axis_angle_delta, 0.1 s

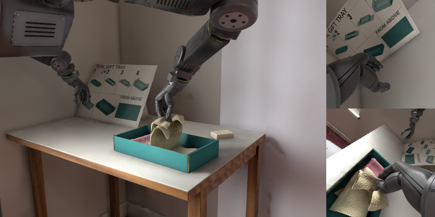R 442 -172 862, -2 -14 -99, 13 98 -14, 1, tips 14 38 102, 18 52 106, 5 52 106, -10 45 102, -23 46 92. L 526 317 853, -9 0 -100, -100 -4 9, 43, tips 12 -12 105, 18 -67 105, 3 -68 105, -11 -68 102, -24 -69 92. Base. Camera -332 -656 1082, 82 53 -20, 54 -84 -1

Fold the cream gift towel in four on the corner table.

right position: 0.0 0.2 -1.3; rotation: -0.20 -0.98 -0.03 0.1; gripper: 0.0; thumb: 0.5 3.4 -2.6; index: -0.2 -2.7 -1.3; middle: 0.0 -1.5 -0.7; ring: 0.0 -0.1 0.0; little: 0.0 0.0 0.0
left gripper: 4.3; thumb: 0.0 0.0 0.0; index: 0.0 0.0 0.0; middle: 0.0 0.0 0.0; ring: 0.0 0.0 0.0; little: 0.0 0.0 0.0
base: 0.0 0.0 0.0
